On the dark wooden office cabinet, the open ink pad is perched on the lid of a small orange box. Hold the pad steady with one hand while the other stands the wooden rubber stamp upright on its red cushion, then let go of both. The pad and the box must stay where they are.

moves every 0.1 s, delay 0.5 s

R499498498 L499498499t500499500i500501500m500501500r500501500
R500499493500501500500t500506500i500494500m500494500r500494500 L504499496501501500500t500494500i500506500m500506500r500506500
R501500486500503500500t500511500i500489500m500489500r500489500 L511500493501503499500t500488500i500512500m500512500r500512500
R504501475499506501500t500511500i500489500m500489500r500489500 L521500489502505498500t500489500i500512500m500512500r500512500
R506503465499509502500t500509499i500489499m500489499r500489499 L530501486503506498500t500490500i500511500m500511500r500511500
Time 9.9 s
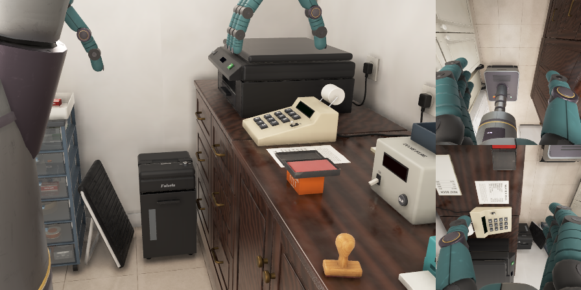C520 R541538556500600500402500482202t500381732i537616735m500616735r463616735e508395463 L395552548500600500598500517202t500620732i537383734m500383734r463383734e369394465

R507506457498511502500t500507499i500489499m500489499r500489499 L537503482504508497500t500493500i500504500m500504500r500504500
R508506452497514503500t500506500i500489500m500489500r500489500 L541504481506511497500t500502500i500499500m500499500r500499500
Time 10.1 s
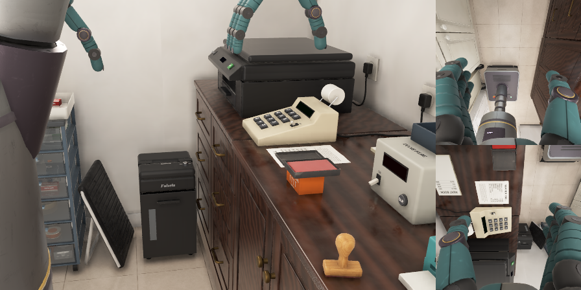C520 R541538555500600500402500482202t500381732i537616735m500616735r463616735e508395463 L395552548500600500598500517202t500619732i537384735m500384735r463384735e369394465

R507506451497516503500t500506500i500488500m500488500r500488500 L543504481506513496500t500498502i500503501m500503501r500503501
R509507450497517503500t500508500i500487500m500487500r500487500 L544504480506513495500t500502500i500502500m500502500r500502500
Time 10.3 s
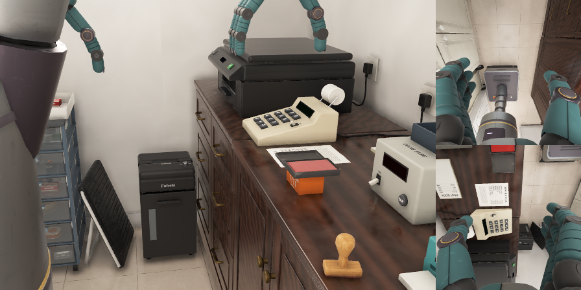C520 R541539552500600500401500485191t500389733i537608735m500608735r463608735e509394462 L399553547501600500599499515190t500611732i537392735m500392735r463392735e370394464

R507507452496517504500t500508500i500488500m500488500r500488500 L543504480506513495500t500498500i500500499m500500499r500500499
R507507454495516504500t500509500i500488500m500488500r500488500 L542504480506514495500t500489501i500504500m500504500r500504500
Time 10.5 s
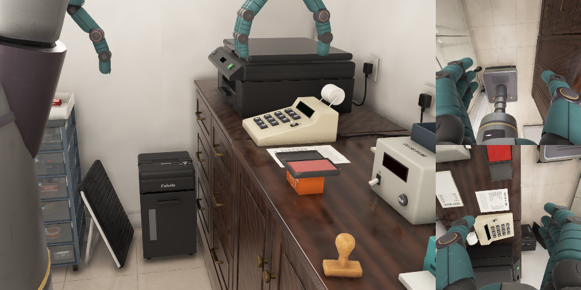C520 R543540544498600499400498492179t500394732i537601735m500601735r463601735e509391458 L406553544503600503600497509179t500606732i537399735m500399735r463399735e372393463

R507507456495516504500t500509499i500488500m500488500r500487500 L542505481507515494500t500498499i500500499m500500499r500500499
R507507456496517503500t500510499i500488500m500488500r500488500 L540506482507515494500t500494501i500503501m500503501r500503501
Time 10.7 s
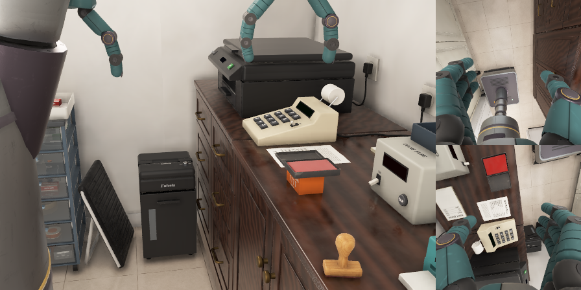C520 R545542534496600497400496504169t500397732i537595734m500595734r463595734e511389454 L416555540505600507600495500180t500606733i537398735m500398735r463398735e375391461

R507507458496517503500t500510499i500488500m500488500r500488500 L539505482506515494500t500503499i500499500m500499500r500499500
R507507458496517503500t500511500i500488500m500488500r500488500 L539504482506515494500t500502499
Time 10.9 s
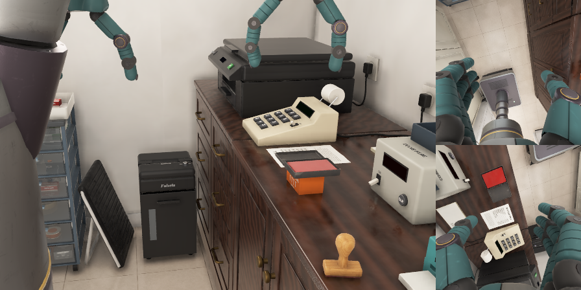C520 R547544523494600496402495517156t500402732i537586734m500586734r463586734e512386450 L425556536509599511599492490176t500605733i537401735m500401735r463401735e378390459

R506507459496517503500t500511500i500488500m500488500r500488500 L538505483507515494500
R506507459496517503500t500512500i500488500m500488500r500488500 L538506483506514494500
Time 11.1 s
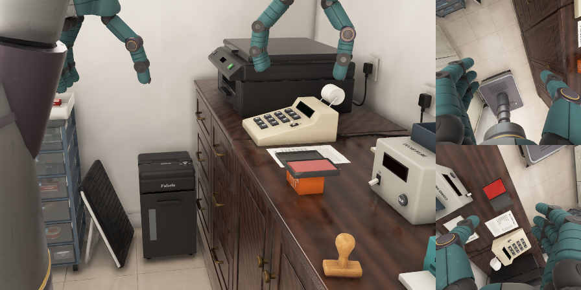C520 R549546514491599494405493529145t500406732i537580734m500580734r463580734e513385447 L435557533514598514597490478172t500601733i537401735m500401735r463401735e380389457

R506508459496517503500t500512500i500489500m500488500r500489500 L538506484506514494500
R506508460497516503500t500511500i500495500m500495500r500495500 L537506485506515494500i500499500m500499500r500499500
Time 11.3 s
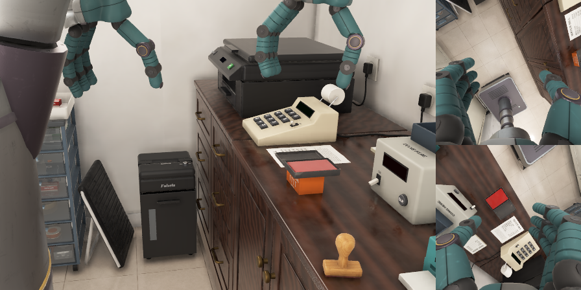C520 R550548504488599493410492542132t500412732i537572734m500572734r463572734e514384444 L444559529519597518593487467170t500600733i537402735m500402735r463402735e382389457

R506508459497516504500t500512500i500495500m500495500r500496500 L537507484506515494500
R506508459496517503500t500512500m500498500 L537507484507515494500
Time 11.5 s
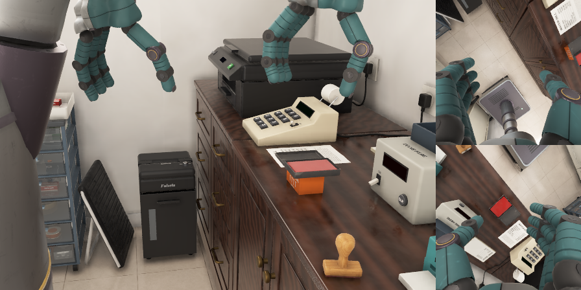C520 R552550496484599493416491554119t500418732i537565734m500565734r463565734e516384441 L453560526525595520588486455172t500602733i537401735m500401735r463401735e383390457

R506509459496517503500t500512500r500498500 L538508484507515494500
R506510458496517503500t500502500i500498500m500498500r500498500 L539508484506515494500
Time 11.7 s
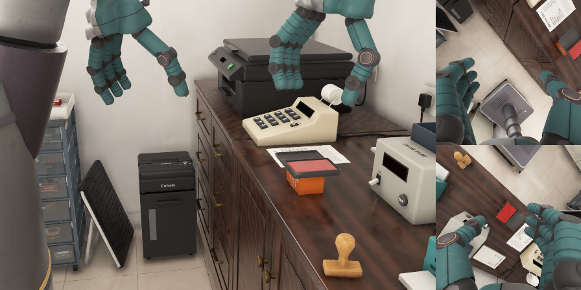C520 R554552487481598493424490565105t500424732i537558734m500558734r463558734e517383439 L462562523530593521582486445173t500602732i537401735m500401735r463401735e385391457

R506511457497517503500t500509499i500494499m500494499r500494499 L540510484506514494500
R505512457497517503500t500504500i500499500m500499500r500499500 L541510484506514494500
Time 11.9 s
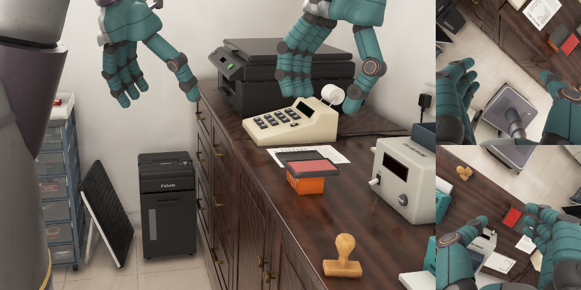C520 R555554479478597493433490574095t500431732i537554734m500554734r463554734e519384436 L471564519536591522575486435173t500602732i537401735m500401735r463401735e387394459

R505513455496517503500t500507500i500497500m500497500r500497500 L542511484506514494500
R505514454496516503500t500501501i500503501m500503501r500502501 L541512485506514494500e515531513
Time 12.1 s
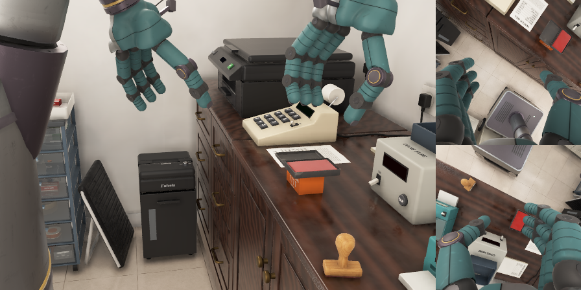C520 R557557470475597494444491582087t500438732i537552734m500553734r463553734e521384434 L480566516542588522566487426173t500602732i537400735m500400735r463400735e389396460

R505516453497516502500 L541514486506514494500e517532511
R505518452497516502500r500502500 L541515486506513495500e516535512
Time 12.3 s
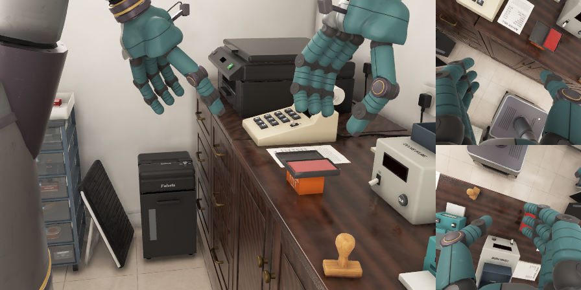C520 R558559461472596495456492589083t500441732i537552735m500552735r463552735e523385432 L489568513547586521557488419173t500602732i537400735m500400735r463400735e391400463

R503520454497515502500i500501500m500501500 L540516487505511495500
R502522458497513502500 L537518490505509496500
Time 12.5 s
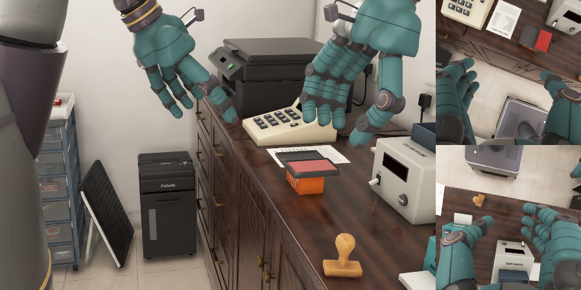C520 R560562452469595497468493594076t500445731i537549734m500549734r463550734e526387430 L498570510552583520548491413173t500602732i537400735m500400735r463400735e393405465

R500524464497510502500 L532519492504507496500
R500523472498506501500 L528518494502505497500
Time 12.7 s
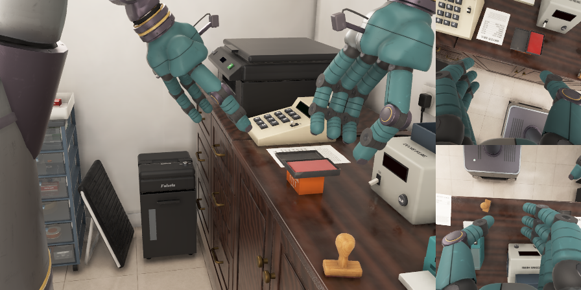C520 R561566442466594498480495598076t500446732i537550735m500550735r463550735e530389428 L508573506557580517537493407173t500602732i537400735m500400735r463400735e397410467

R498520481499503499500 L520516497501502498500
R496517489e510516504 L512513499
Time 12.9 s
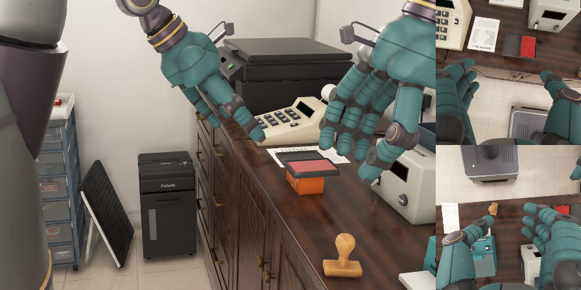C520 R562570432465594500492497600078t500445732i537551735m500551735r463551735e533392426 L517577504561578515528496404173t500602732i537400735m500400735r463400735e400417469

R496512494 L507509499
R497506497 L503505501
